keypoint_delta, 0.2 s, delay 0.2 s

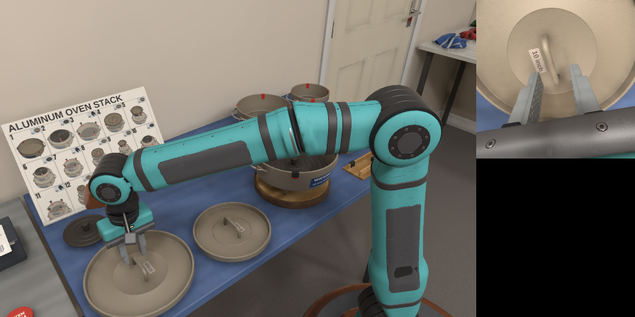R -251 682 599, 0 100 1, -80 1 -60, 32. Camera 762, -1 57 82, 100 1 0

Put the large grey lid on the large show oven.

R504514504500501498500500498
